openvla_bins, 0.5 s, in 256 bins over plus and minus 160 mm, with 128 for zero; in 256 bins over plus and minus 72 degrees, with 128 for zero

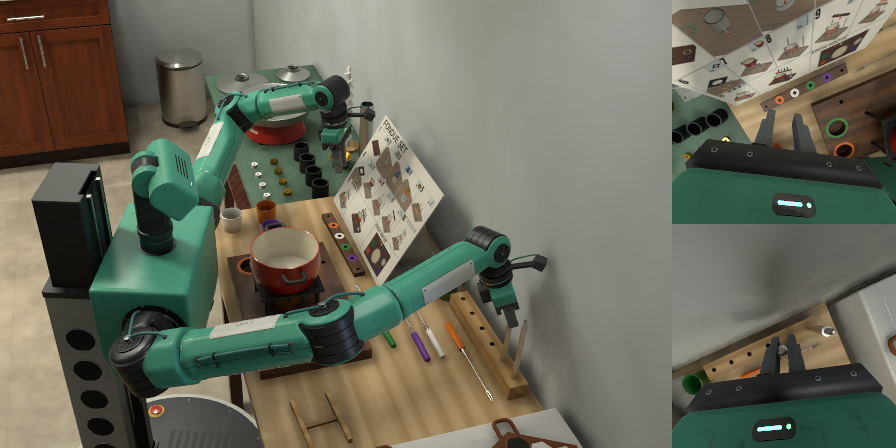R 375 202 1693, 35 75 55, 3 58 -81, 11. L 12 -155 2092, 11 83 54, -30 55 -78, 26. Base. Camera 1309, 2 -81 -58

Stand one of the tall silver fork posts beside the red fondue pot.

128 114 118 128 128 128 1 128 128 128 128 128 128 60 128 128 128
